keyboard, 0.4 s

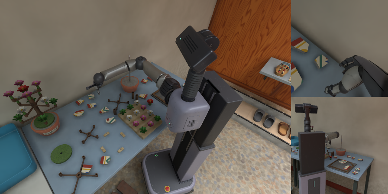R -328 780 861, 1 100 0, -50 1 87, 45, tips 13 0 104, 12 79 105, 6 37 62, -8 33 55. Base. Camera 867, 3 69 72, 100 -5 0

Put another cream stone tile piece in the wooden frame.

> a40 f12 w13
